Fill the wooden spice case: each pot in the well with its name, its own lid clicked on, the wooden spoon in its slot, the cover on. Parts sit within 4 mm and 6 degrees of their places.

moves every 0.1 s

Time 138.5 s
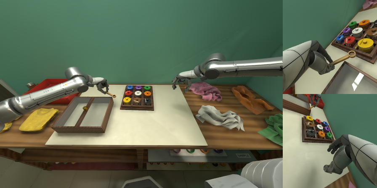C542 R564598373500600500424500566050t513517634i526584635m507584635r489544571e637521292 L436614384511599505452509413000t517460634i518439635m507452568r489454560e366568287

L518499484499519499500
L518499484499520499500
L518499484500520499500
L519499485500519500500
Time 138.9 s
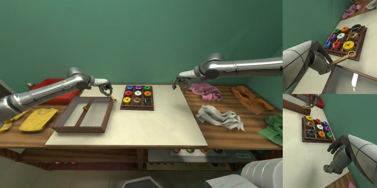C542 R564598373500600500424500566050t513517634i526584635m507584635r489544571e637521292 L443614377512599501430509429000t517460634i518439635m507452568r489454560e366566288

L519499485499519500500
L518499484499519500500e508495511
L518499484500519500500
L518499484500519500500
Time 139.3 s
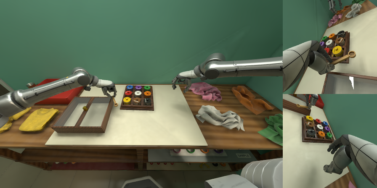C542 R564598373500600500424500566050t513517634i526584635m507584635r489544571e637521292 L451613371511599498413509451000t517460634i518439635m507452568r489454560e369564291

L518499484499519499500
L519499484499519499500
L519499484500519500500t503484494i501513495r500499500
L519499484500520500500
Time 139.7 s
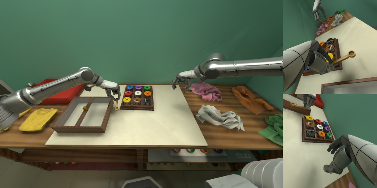C542 R564598373500600500424500566050t513517634i526584635m507584635r489544571e637521292 L459613365510599495403509477000t517460634i517438635m507452568r489454560e373566296

L519500484499520500500
L520500484499519500500
L520500483500519500500
L520502482500519500500
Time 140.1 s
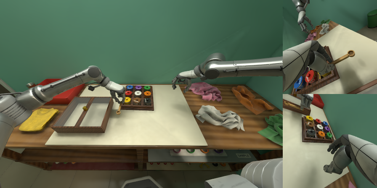C542 R564598373500600500424500566050t513517634i526584635m507584635r489544571e637521292 L467614358508599492401509505000t517460633i517438635m507452568r489454560e379568301

L520504482500519500500
L521506482500519500500
L520508483500519500500e522505515
L519513484499519500500e523506514
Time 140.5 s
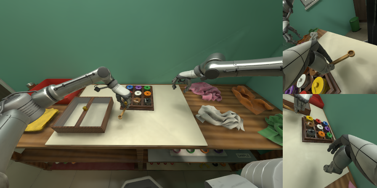C542 R564598373500600500424500566050t513517634i526584635m507584635r489544571e637521292 L476617351506599490406509533000t517460633i517438635m507452568r489454560e387570307

L516517485499518500500
L512519488500516500500
L508518492500513500500
L504516495500509500500
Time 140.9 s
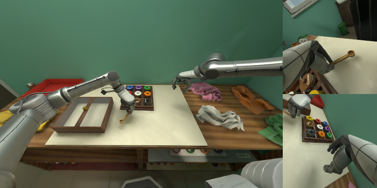C542 R564599373500600500424500566050t513517634i526584635m507584635r489544571e637521292 L481625347504599488415509552000t517460633i517438635m507452568r489453560e395575310

L501513497500506500500
L499507498
L500502499
hold
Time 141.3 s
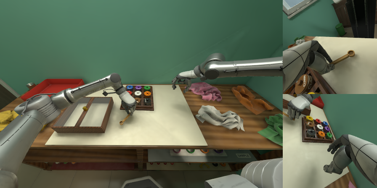C542 R564599373500600500424500566050t513517634i526584635m507584635r489544571e637521292 L481628346503599488417509556000t517460633i517438635m507452568r489453560e397577311

hold
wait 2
L499503500501500502500
L499507501501499503500
L500509500
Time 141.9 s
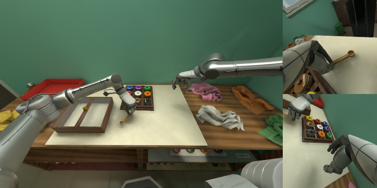C542 R564599373500600500424500566050t513517634i526584635m507584635r489544571e637521292 L481630347501599489417507555000t517460633i517438635m507452568r489453560e398577311

L499509499
L499509499
L499508499
L499506499
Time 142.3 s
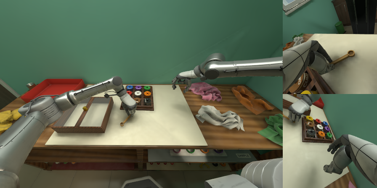C542 R564599373500600500424500566050t513517634i526584635m507584635r489544571e637521292 L481634347500599489417507555000t517460633i517438635m507452568r489453560e398579311

L499504499
hold
hold
hold
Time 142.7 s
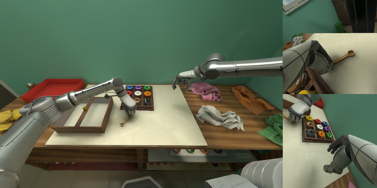C542 R564599373500600500424500566050t513517634i526584635m507584635r489544571e637521292 L481635347500599489417506555000t517460633i517438635m507452568r489453560e398580311

hold
hold
L500500499
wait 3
Rt499497501i499504501m500495499
Rt498489502i497514502m499482488
Rt496480501i494522501m499468469
Rt497478498i494522498m500472458
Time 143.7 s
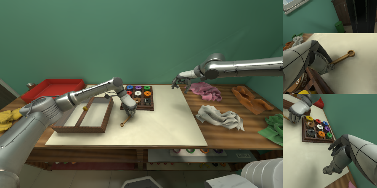C542 R564599373500600500424500566056t512510635i524594637m506570627r489544571e637521292 L481635347500599489417506555000t517460633i517438635m507452568r489453560e399580311

Rt498484497i494514497m501484461
Rm501494481
Rm500498492
Rm500500496
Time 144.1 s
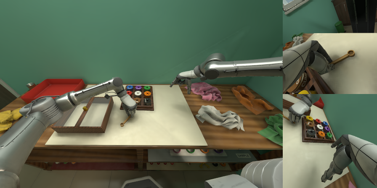C542 R564599373500600500424500566073t509490633i517612634m506547584r489544571e637521292 L481635347500599489417506555000t517460633i517438635m507452568r489453560e399580311

hold
hold
hold
Rt500501501i500497501 Lt502485495i502513496
Rt501507501i500492501 L500501498t501493498i501506498
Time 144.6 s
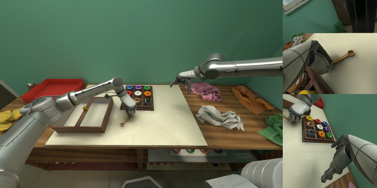C542 R564599373500600500424500566073t509490633i517611635m506547580r489544571e637521292 L481635347500599489417506555000t517459633i517438635m507452568r489453560e399580311

Rt502510501i500489501 Lt500501500i500501500
Rt502510500i500489500 Li500499500
Ri500490500 L499502499t500501500
Ri500490500 Lt500501500i500499499
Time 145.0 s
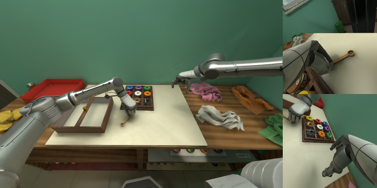C542 R564599373500600500424500566053t511502634i517596635m506547580r489544571e637521293 L481635347500599489417506555000t517460633i517436635m507452568r489453560e399580311

Rt501502499i500490500 L499501499t500502500i500499499
Rt501506500i500489500 Lt499507500i500495499m500500501r500501501
Rt502509500i500489500 L499498499t498514501i499490500m500501505r500502505
Rt502511500i500489500 L498487499t497520501i499488500m500501504r500503507
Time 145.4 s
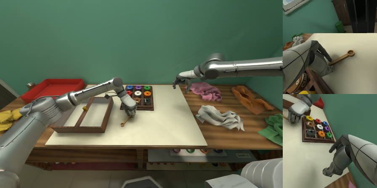C542 R564599373500600500424500566040t512509634i517582636m506547580r489544571e637521292 L481635347500599489417506555012t515469633i517428635m507452571r489455564e399580311

R497499498t502511500i500489500 L497476499500498500500t496523501i499488501m500501508r500502507e495485502
R488502495t502511500i500495500 L490471499501491500500t498512500i500491501r500501505
R476507490501499501500t501509500i499496500 L483473500501484500500t499503500m500500506r500500504
R461511486t501508500e489502519 L476479501501481500500m500500504
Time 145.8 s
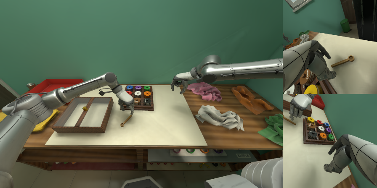C542 R557601371499600500424499565023t514522634i516574636m506547580r489544571e636521294 L477624348501600490409505541032t513484634i516417636m507453578r489457571e391574309

R452514484501498501500t501508500e486506525 L475483501501480500500
R448515483501498501500t500502500i501494499r500500499 L475486501501480500500t500499500
R448517482501498502500t500499500i500499500r500499500 L476486501501480500500
R448517481501498502500t500501500r500499500 L477487500501481500500
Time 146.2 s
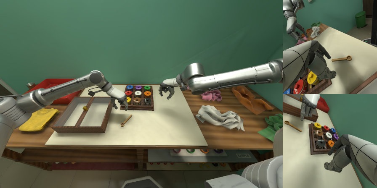C542 R536607364498600501422498563018t514525634i517572635m506547580r489543571e630525305 L467618349504600493401504513031t513482634i516417636m507453580r489457571e379569300

R447517481502497502500t500503500i500498500r500500501 L477488500501481501500
R447516482502497502500t501510498i501490497m500500497r500501498 L477488501501480501500
R447516482501498502500t500501500i500501500m501500500r500501500e473529534 L478487501501480501500
R448516482501498502500t500500501m500500501e469530533 L478488500502480500500
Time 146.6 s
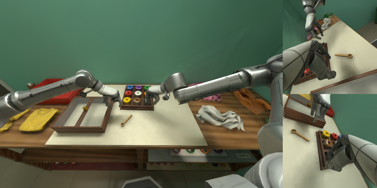C542 R514615357496600503420496560012t515530633i517569635m507547579r489544571e621537319 L458613349504600495401503485031t513482634i516417636m507453580r489457571e369565291

R448517482502498502500e466532532 L478488500502480501500
R448517482502498502500e463532531 L478488500501480501500
R449517483501498502500e460532527 L479488501501481501500e493493489
R454517484501498502500e461532522 L479489501501481501500e487490482
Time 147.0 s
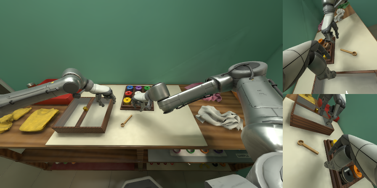C542 R493622350494600504419493558015t515529635i517572636m507547580r489544571e605549332 L449608350503600498410502457031t513482634i516417636m507453580r489457571e361560282

R461517486501498502500e465528517 L478489501501480501500e488488482
R471512489 L478486501501480501500
R482511492 L478488500500480501500
R493506496 L477487501500480502500
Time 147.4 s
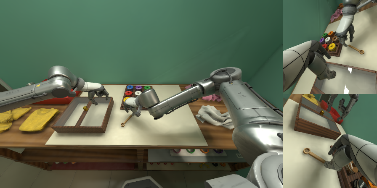C542 R482627347493600505418491556015t515529635i517572636m507547580r489544571e593559337 L440604351503600499423501436031t513482634i516417636m507453580r489457571e357556274

L476487501501481502500
R501499500 L477488501501483502500
L479490501500485501500
L482493501500488501500
